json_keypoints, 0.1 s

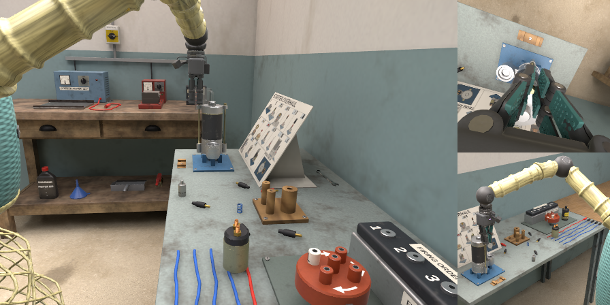R 766 -8 247, -1 0 -100, 40 92 0, 9. Base. Camera 242 -1064 392, 52 81 -29, 85 -53 3
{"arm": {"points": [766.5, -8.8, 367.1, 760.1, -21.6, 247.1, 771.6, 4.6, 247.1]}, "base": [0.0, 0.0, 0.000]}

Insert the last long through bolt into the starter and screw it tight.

{"arm": {"points": [770.3, -4.4, 367.9, 762.2, -10.1, 247.9, 777.5, 2.7, 247.9]}}
